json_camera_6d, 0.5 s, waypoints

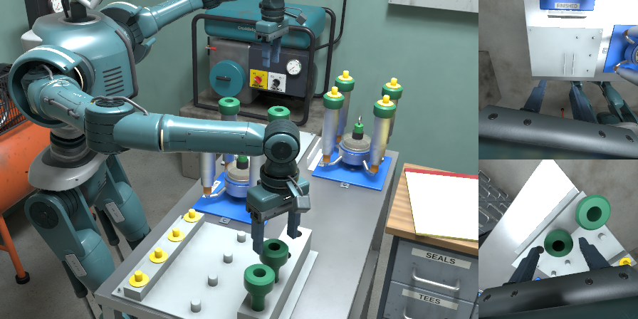R 68 150 994, -2 87 49, -82 27 -51, 72. L 93 -291 1545, -1 87 49, -56 39 -73, 42. Base. Camera 783, 2 -87 -49
{"right": {"position": [0.068, 0.150, 0.994], "rotation": [0.578, 0.411, -0.705, -0.816, 0.274, -0.510], "gripper": 0.072}, "left": {"position": [0.093, -0.291, 1.545], "rotation": [0.826, 0.284, -0.486, -0.563, 0.395, -0.726], "gripper": 0.042}, "base": [0.000, 0.000, 0.000]}

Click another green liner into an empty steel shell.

{"right": {"position": [0.067, 0.183, 1.014], "rotation": [0.578, 0.411, -0.705, -0.816, 0.274, -0.509], "gripper": 0.072}, "left": {"position": [0.093, -0.291, 1.545], "rotation": [0.826, 0.284, -0.486, -0.563, 0.395, -0.726], "gripper": 0.042}, "base": [0.000, 0.000, 0.000]}
